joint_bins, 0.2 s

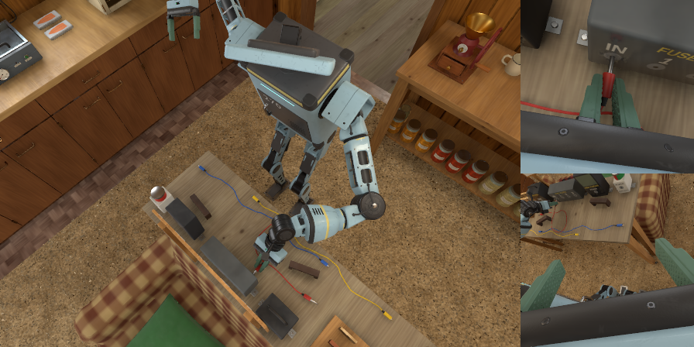R joints 88 122 -20 123 -31 79 12, 230 -369 447, 58 48 -66, 35 -88 -33, 110. L joints 71 52 -57 97 -133 67 40, 613 334 53, 61 -1 -79, -1 -100 0, 13. Torso joints 480. Base. Camera 765 553 1308, -31 -34 -89, -67 74 -5

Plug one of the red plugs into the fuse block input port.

128 128 128 128 128 128 128 255 128 127 128 127 128 128 127 0 128 128 128 128
